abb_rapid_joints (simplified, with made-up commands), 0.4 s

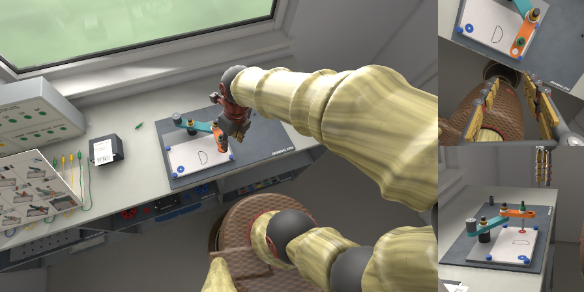R joints -19 -22 28 122 0 52 159, 346 108 262, 0 0 -100, 64 -77 0, 50. Torso joints 255. Camera 34 185 876, 44 -5 -90, -10 -99 0
MoveAbsJ [-18.8,-22.4,28.4,121.9,0.1,51.8,158.7], v10, fine, tool0;
g_MoveTo 50.4;
Set_torso [255.3];

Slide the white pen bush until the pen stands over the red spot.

MoveAbsJ [-18.7,-22.7,28.1,122.1,0.1,52.5,158.5], v10, fine, tool0;
